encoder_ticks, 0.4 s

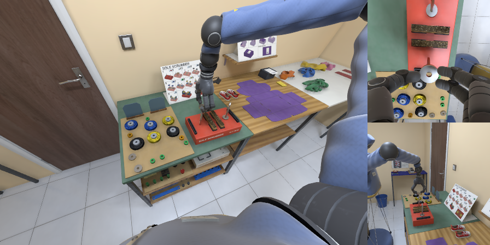R joints 121 44 -119 121 -73 16 -24, 655 -239 987, 0 1 -100, -99 -13 0, 33, tips 0 -29 159, 15 27 160, -15 26 160. Torso joints 638. Head -12 47. Camera 133 -23 1453, 67 -14 -73, -21 -98 0
3429,2549,698,3421,1215,2231,1776,33,0,-29,159,15,27,160,-15,26,160,638,1912,2582

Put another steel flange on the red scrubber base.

3421,2548,694,3422,1215,2216,1776,18,0,-20,155,15,19,157,-15,19,158,638,1912,2582
